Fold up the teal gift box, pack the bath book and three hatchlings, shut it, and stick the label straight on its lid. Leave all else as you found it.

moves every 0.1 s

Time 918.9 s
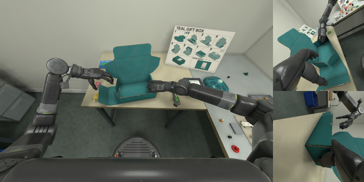C556 R530633349486571568401494485004t510538625i521556623m505557623r487558622l472559609e621579277 L450608333521598507407522469090t515506625i521402626m504400626r487399622l472400605e398608265 E500552

Lt500490502i500504501m500501500
Lt500498500i500501500m500501500
Lt500494501i500503501m500504500
Lt500488501i500506501m500505500
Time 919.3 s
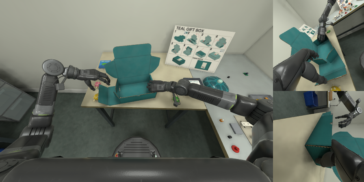C556 R530633349486571568401494485004t510538625i521556623m505558623r487558622l472559609e620579277 L448609333520598507407521469083t515500626i521404626m504401625r487401622l472401605e397608263 E500552

L500507497500498500500t500505499i500498499m500501500
L500520488500495500500m500498500
L501532485500495500500t500511498m500498500e503517468
L502540491500497500500
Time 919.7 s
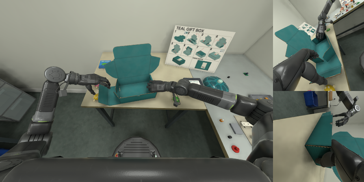C556 R530633349486571568401494485004t510538625i521556623m505558623r487558622l472559609e621579277 L447616329520598508409521465087t515504625i521402625m504402625r487401622l472401605e397612256 E500552

L506539498500499498500
L511534501502500495500
L515524503503500492500
L518516504504500489500
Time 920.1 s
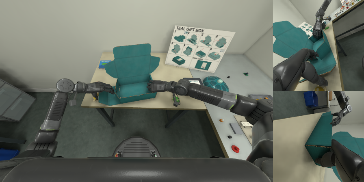C556 R530633349486571568401494485004t510538625i521556623m505558623r487558622l472559609e621579277 L452630328526596510411528465089t515505625i521402625m504402625r487401622l473401605e402618248 E500552

L519508504504500490500
L519504504503500493500
L518501504502500496500
L515502504501500497500t501498500
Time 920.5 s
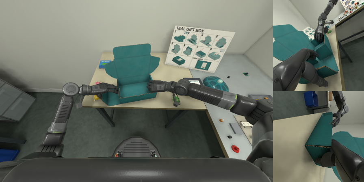C556 R530633349485571568401494485004t510538625i521556623m505558623r487558622l472560609e620579277 L459631329536592515414539466090t514507624i521402625m504402625r487401622l473401605e407621247 E500552

L513499504500500500500t501497500
L511495504498500505500
L511491504496500509500t501496501i501499500
L512489504496500510500
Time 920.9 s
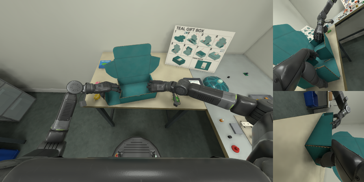C556 R531633349486571568401494485004t510538625i521556623m505558623r487558622l472560609e621579277 L463629330531594512412533465093t514510623i521402625m504402625r487401622l473401605e408621251 E500552

L514488505496500510500t502492502
L516488505496500510500t503490502i500498500
L517489505496500509500t503487503r500500499
L518489504497500506500t503486503
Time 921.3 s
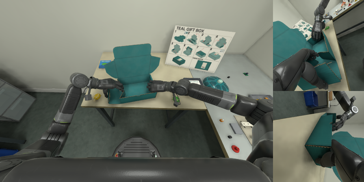C556 R531633349486571568401494485004t510538625i521555623m505558623r487558622l472560609e621579277 L467625331516598507409518464096t514512622i521401626m504402625r487402622l473401605e408618261 E500552

L515492504498500503500t504484504r501499499
L510496503499500501500t504482504
Lt505480504r500499500
Lt502485504i500501500r500504501l500504502
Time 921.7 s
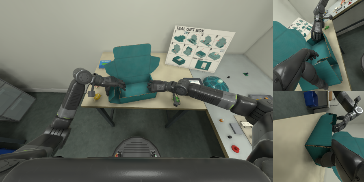C556 R531633349486571568401494485004t510538625i521556623m505558623r487558622l472560609e621579277 L470623332512599505408513464096t514513622i521400626m504402625r488401621l473401605e410616265 E500552

Lt502484504i500504501m500502500r500505501
Li500503501r500504500
L507499501501500496500t502488503i500499500m500499500r500499500l500499499
L509496502502501493500t502494502i500494499m500494500r500493500l500494497e507507494
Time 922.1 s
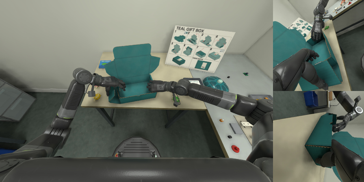C556 R531633349486571568401494485004t510538625i521556623m505558623r487558622l472560609e621579277 L470622332513599506408514464096t513514622i521403626m504403625r488405622l473405607e410616265 E500552

L509493502504501489500t502497501i500492498m500491500r500490500l500493496
L508491502504502486500t503495502i500494498r500491500
L508489502505503484500t503491504i500497499l499494497
L508489502505504484500t504489505
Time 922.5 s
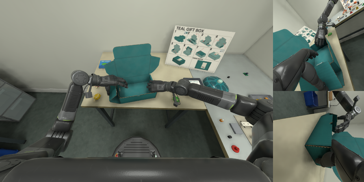C556 R531633349486571568401494485004t510538625i521556623m505558623r487558622l472560609e621579277 L473618332530595511411531468096t513523619i521394624m504394626r488394622l473400604e412619262 E500552

L506493502504503489500t504485506
Lt504481507
Lt503480507
Lt503478507
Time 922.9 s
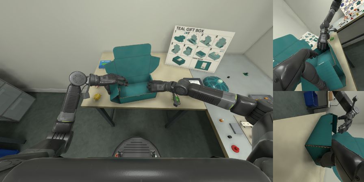C556 R531634349486571569401494485004t510538625i521556623m505558623r487558622l472560609e621579277 L474615333537592513413539472096t515521619i521394624m504394626r488393622l472396602e413620261 E500552

Lt503477507
Lt503476507
Lt503476507
Lt503475507
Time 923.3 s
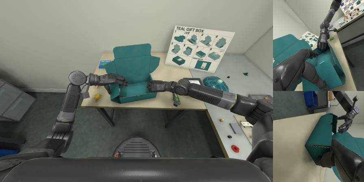C556 R531634349486571569401494485004t510538625i521556623m505558623r487558622l472560609e621579277 L474615333536592513412539471096t515517621i521394624m504394626r488393622l472396602e413620262 E500552

Lt502475506
Lt502476506
Lt502476506
hold
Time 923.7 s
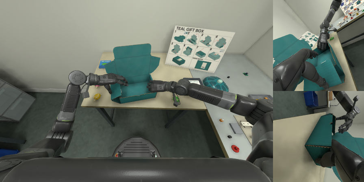C556 R531634350486571569401494485004t510538625i521556623m505558623r487558622l472560609e621579277 L474615333536592513412538471096t515513623i521394624m504394626r488393622l472396602e412619262 E500552

hold
L505506502500500496500
L505505501501501494500
L506500501503503488500t502479504
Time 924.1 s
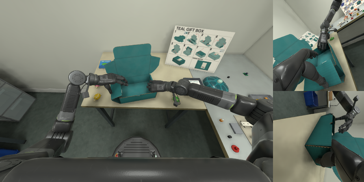C556 R531634350486571569401494485004t510538625i521556623m505558623r487558622l472560609e621579277 L474614333537592513413539471096t515511623i521394624m504394626r488393622l472396602e412620262 E500552

L506495500504505481500t502480504
L507494501505506478500t501483503
L507496502505506478500t501489502
L506496501505505479500t500499500
